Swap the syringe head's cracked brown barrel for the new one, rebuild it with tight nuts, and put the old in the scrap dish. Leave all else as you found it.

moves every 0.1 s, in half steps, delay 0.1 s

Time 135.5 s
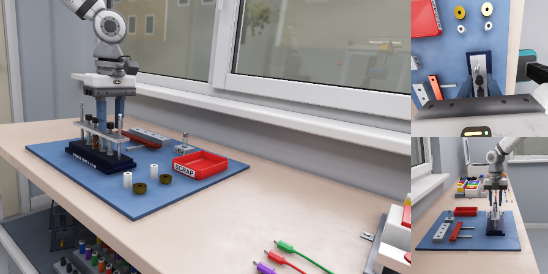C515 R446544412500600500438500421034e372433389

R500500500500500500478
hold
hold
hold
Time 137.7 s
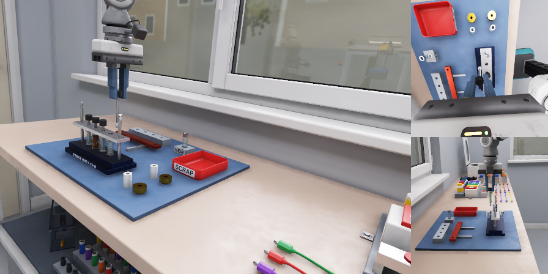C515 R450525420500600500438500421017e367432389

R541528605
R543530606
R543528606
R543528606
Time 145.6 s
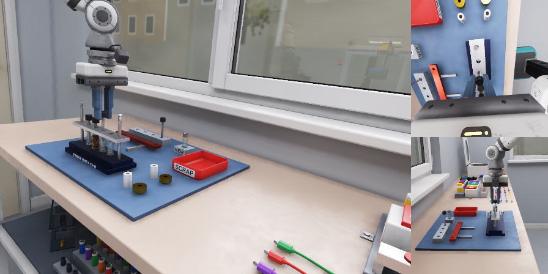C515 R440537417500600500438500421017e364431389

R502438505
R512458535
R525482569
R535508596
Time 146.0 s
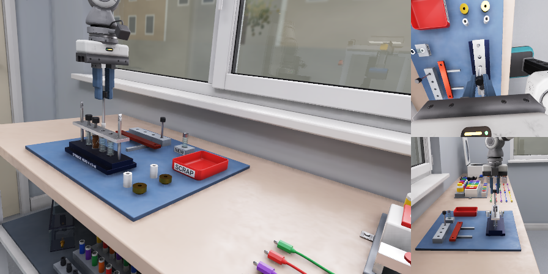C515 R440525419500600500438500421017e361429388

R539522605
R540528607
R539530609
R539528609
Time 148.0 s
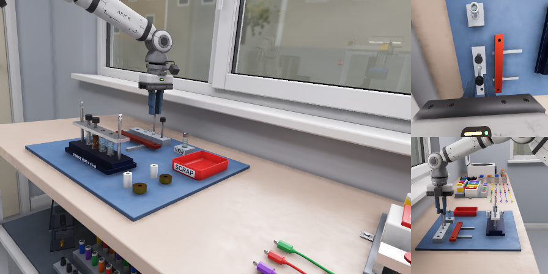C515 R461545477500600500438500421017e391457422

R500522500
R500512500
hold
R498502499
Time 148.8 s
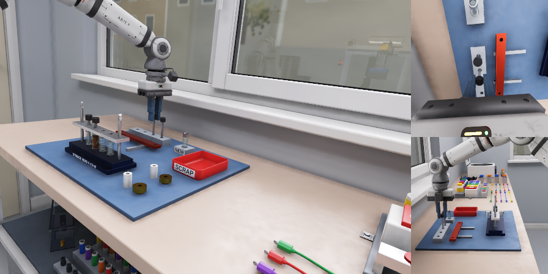C515 R461549476500600500438500421017e392458423

hold
hold
hold
hold
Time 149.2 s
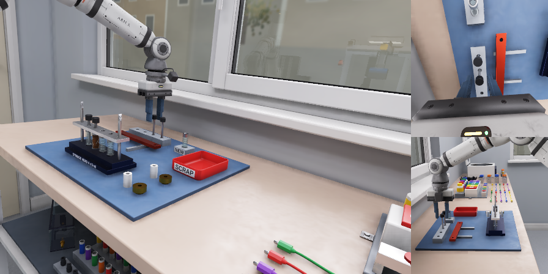C515 R461550477500600500438500421034e392458423

hold
hold
R500478500
R496458494
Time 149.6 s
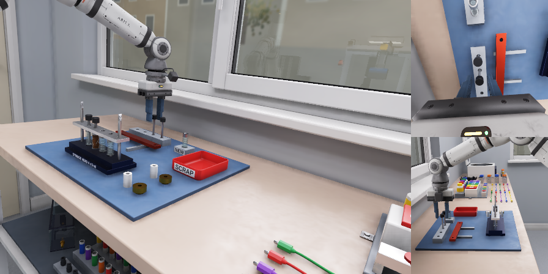C515 R461550477500600500438500421034e392458423

R484450468
R469460439
R458472416
R449480406
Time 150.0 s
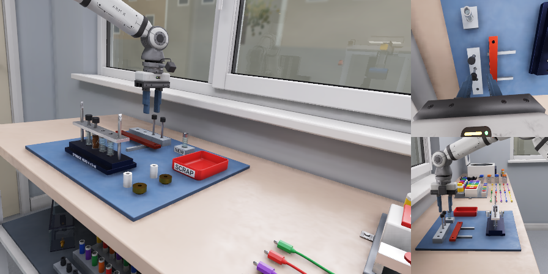C515 R458542471501600500438500421034e387452418

R447488400
R448488398
R448490398
R447490400
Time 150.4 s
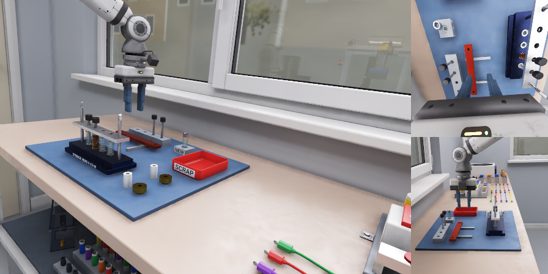C515 R448539451501600500438501421034e377440406

R446490399
R449492401
R455496413
R465500433
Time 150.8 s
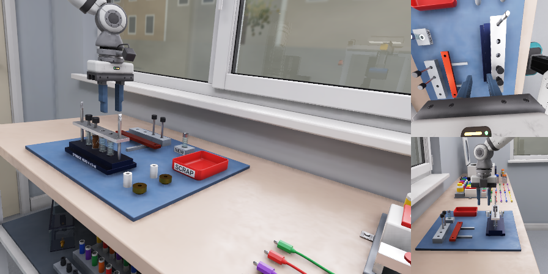C515 R438537431501600501438501421034e365432394

R480502462
R493500486
hold
hold
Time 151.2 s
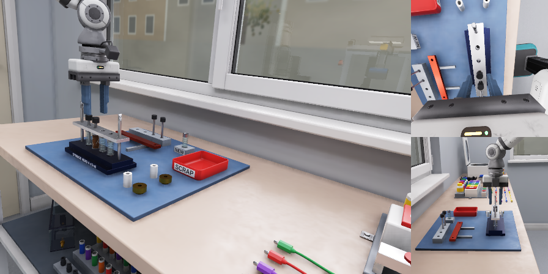C515 R433537422500600500438501421034e360429390

hold
R500524500
R498546499
R498544499
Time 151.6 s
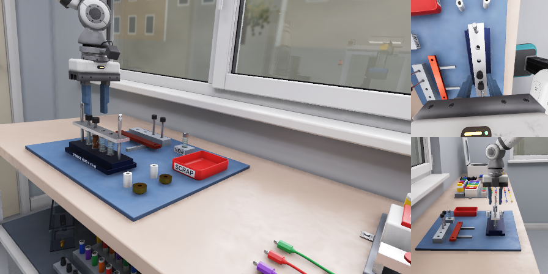C515 R433538422500600500438500421034e361430390

R500520500
R500504500
hold
R500500500500502500478
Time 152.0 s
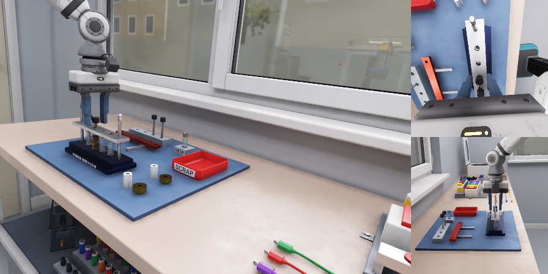C515 R433544422500600500438500421034e363431391

hold
hold
hold
hold
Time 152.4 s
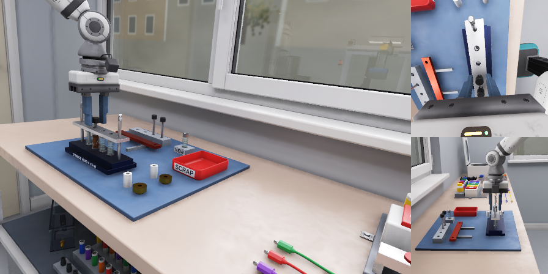C515 R433544422500600500438500422025e363431391

hold
hold
R500500500500500500494
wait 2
R498478499
R497458501
R497440501
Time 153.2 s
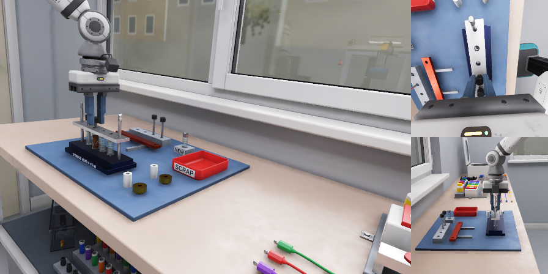C515 R433543422500600500438500422017e363430391

R500438500
R500434500
R502438505
R511458534
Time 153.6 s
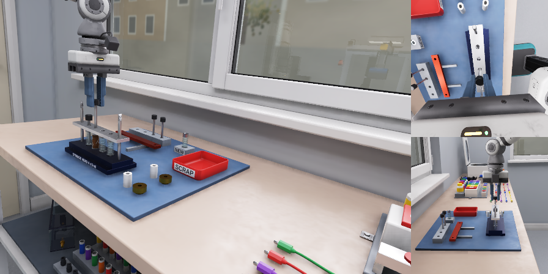C515 R433530422500600500438500422017e357428388

R523482568
R532508597499498502500
R535522609
R536528612
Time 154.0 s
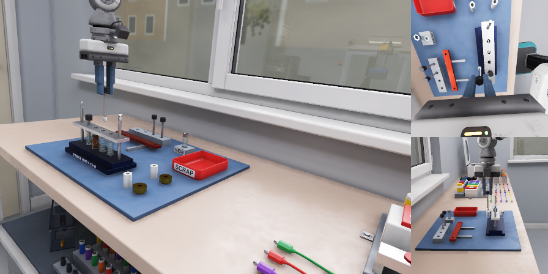C515 R437525434500600500438500422017e361430393

R538528613
R538528613
R536530612
R536530612
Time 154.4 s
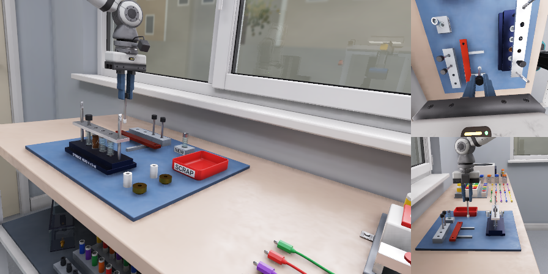C515 R444531456500600499438499421017e373438406

R535528609
R533524595
R526520576
R515510544
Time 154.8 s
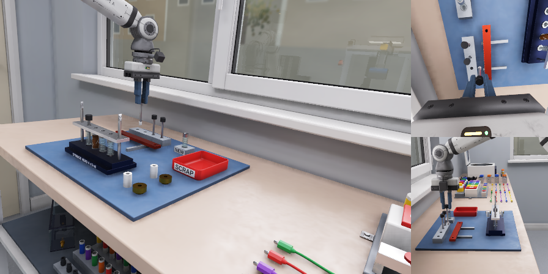C515 R451537477500600499438499421017e383450420

hold
R500498500
hold
hold
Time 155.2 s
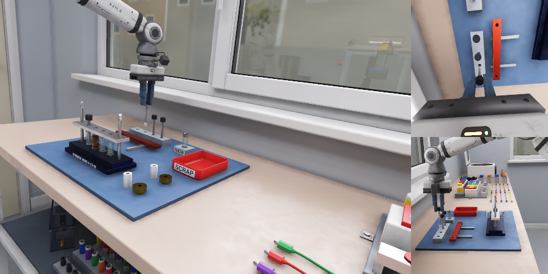C515 R452538483500600500438500421017e385454424

R500518500
R500534500
R500540500
R500530500
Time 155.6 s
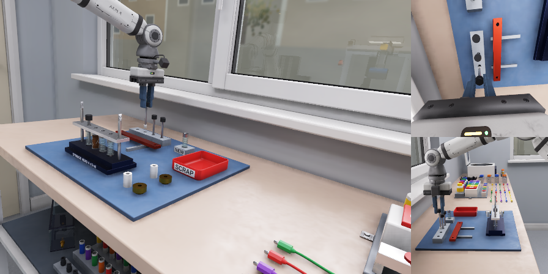C515 R453541483500600500438500421017e386455424

R500526500
R500528500
R500524500
R499514497
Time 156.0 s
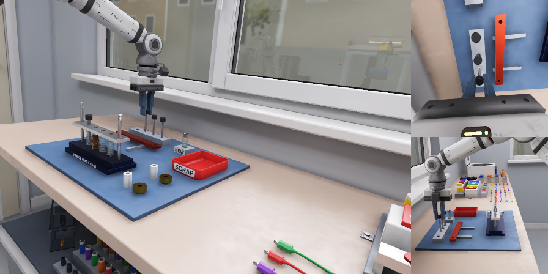C515 R453548483500600500438500421017e387456425

hold
hold
hold
R500502500500500500517
hold
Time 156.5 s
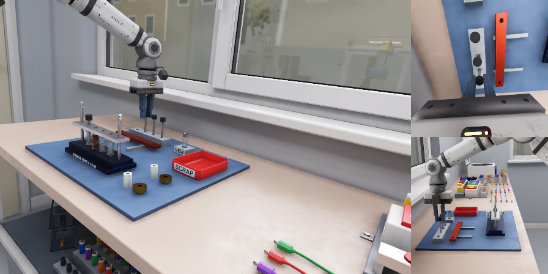C515 R452549483500600500438500421017e387456426

hold
hold
R500498500
hold
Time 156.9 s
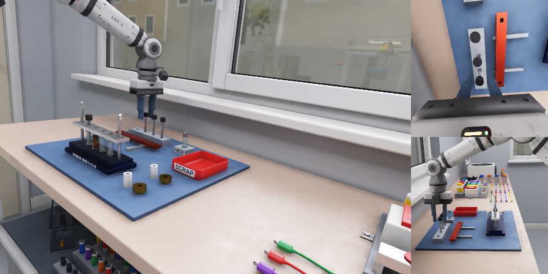C515 R453550483500600500438500421034e387457426

hold
hold
hold
hold
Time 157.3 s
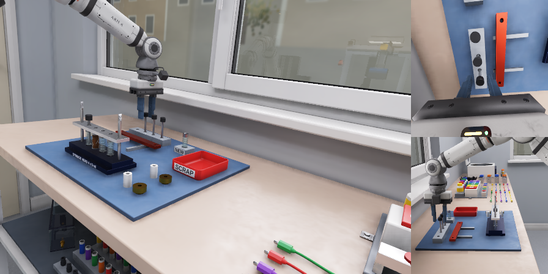C515 R453550483500600500438500421034e387457426

R500478500
R496458494
R486450469
R472458438
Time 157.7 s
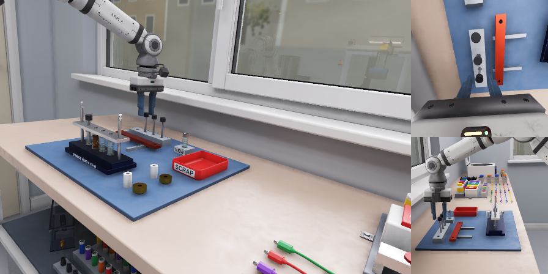C515 R452546483500600500438500421034e386455425

R459470412
R454480401
R449488397
R451490397
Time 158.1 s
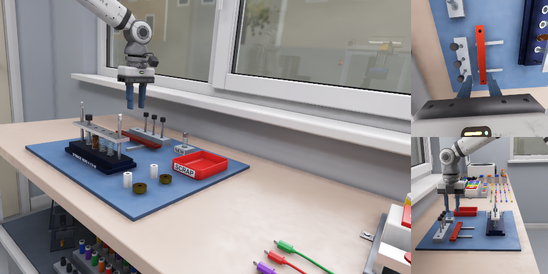C515 R445539468500600501438501421034e378444414

R449490397
R452490396
R452490396
R452492400
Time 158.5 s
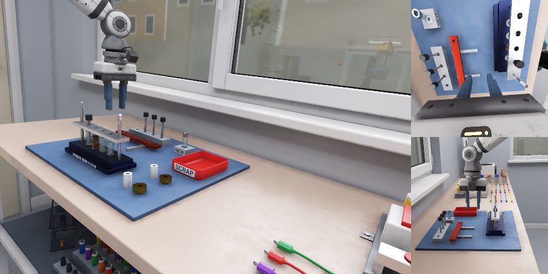C515 R436538447500600501438501421034e367434401

R458496412
R467500429
R481502460
hold
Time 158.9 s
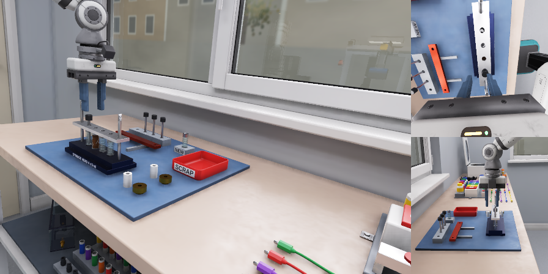C515 R427537429500600501438501421034e357429391

R500500500
hold
hold
hold
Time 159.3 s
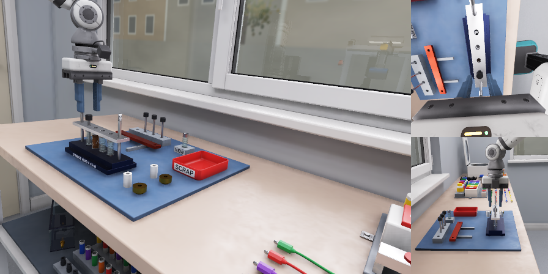C515 R426537428500600500438500421034e356428390

hold
R501524498
R501544498
R501542498
R500520500
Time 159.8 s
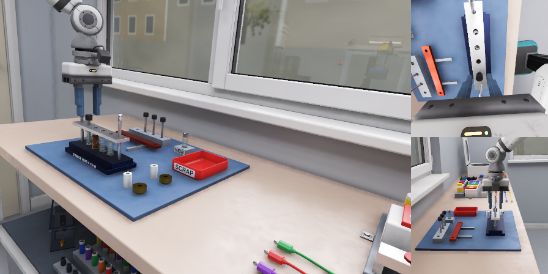C515 R426541427500600500438500421034e359429391

hold
R500502500
R500500500500500500478
R500500500
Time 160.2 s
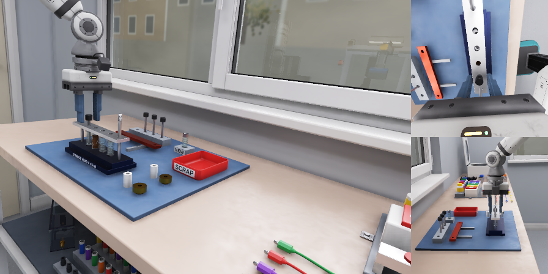C515 R426544427500600500438500421034e360430392

hold
hold
hold
hold
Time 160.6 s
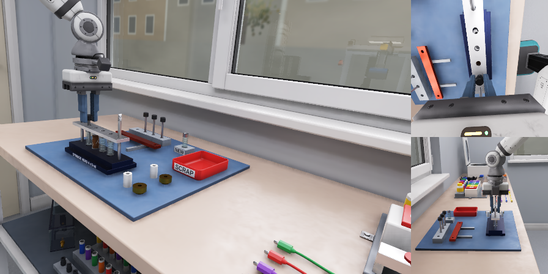C515 R426544427500600500438500421017e360430392

hold
R500500500500500500494
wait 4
R500478500
R497456501
R497440501
R498438499
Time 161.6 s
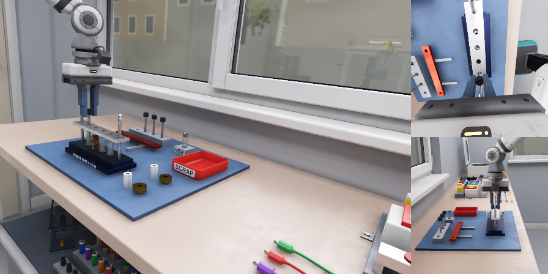C515 R426538428500600500438500421017e358429391

R500436500
R502438505
R510458536
R521482572
